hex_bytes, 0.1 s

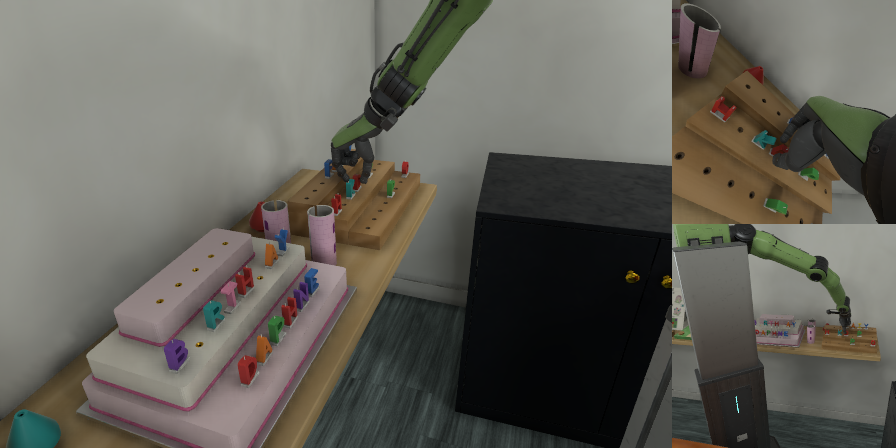R 21 393 916, 8 99 14, -93 2 38, 11, tips 15 28 125, 15 65 126, 7 43 74, -10 40 66. Base. Camera 478, -2 48 88, 100 4 0

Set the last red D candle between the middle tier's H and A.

8087F8812800800800E2A800800800800800800800800800800800800800800800
